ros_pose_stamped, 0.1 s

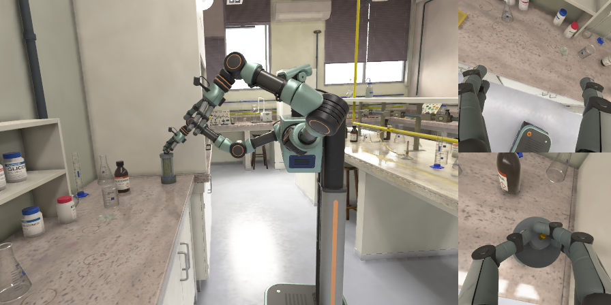R 802 -191 198, 70 16 -69, 43 -88 23, 11, tips 0 -11 142, 12 7 142, -12 26 146. L 441 497 421, 67 12 -73, 39 -89 22, 126, tips 0 75 145, 12 -74 147, -12 -74 147. Base. Camera 184 1389 493, 14 -97 -19, -99 -14 -4
right_pose: {position: {x: 0.8021, y: -0.1907, z: 0.1985}, orientation: {x: 0.885, y: 0.249, z: 0.393, w: 0.018}}
right_gripper: {position: 0.0109}
right_thumb: {thumb_x: 0.0000, thumb_y: -0.0114, thumb_z: 0.1419}
right_index: {index_x: 0.0115, index_y: 0.0068, index_z: 0.1421}
right_middle: {middle_x: -0.0115, middle_y: 0.0265, middle_z: 0.1460}
left_pose: {position: {x: 0.4410, y: 0.4973, z: 0.4207}, orientation: {x: 0.902, y: 0.229, z: 0.365, w: 0.027}}
left_gripper: {position: 0.1261}
left_thumb: {thumb_x: 0.0000, thumb_y: 0.0751, thumb_z: 0.1455}
left_index: {index_x: 0.0115, index_y: -0.0740, index_z: 0.1466}
left_middle: {middle_x: -0.0115, middle_y: -0.0740, middle_z: 0.1465}
base: {forward: 0.0000, left: 0.0000, turn_left: 0.000}

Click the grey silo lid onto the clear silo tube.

right_pose: {position: {x: 0.8037, y: -0.1920, z: 0.1973}, orientation: {x: 0.890, y: 0.249, z: 0.382, w: 0.011}}
right_gripper: {position: 0.0006}
right_thumb: {thumb_x: 0.0000, thumb_y: 0.0143, thumb_z: 0.1266}
right_index: {index_x: 0.0115, index_y: -0.0075, index_z: 0.1345}
right_middle: {middle_x: -0.0115, middle_y: -0.0081, middle_z: 0.1335}
left_pose: {position: {x: 0.4442, y: 0.4962, z: 0.4206}, orientation: {x: 0.902, y: 0.229, z: 0.365, w: 0.026}}
left_index: {index_x: 0.0115, index_y: -0.0741, index_z: 0.1465}
left_middle: {middle_x: -0.0115, middle_y: -0.0741, middle_z: 0.1465}
base: {forward: -0.0001, left: -0.0003, turn_left: -0.001}
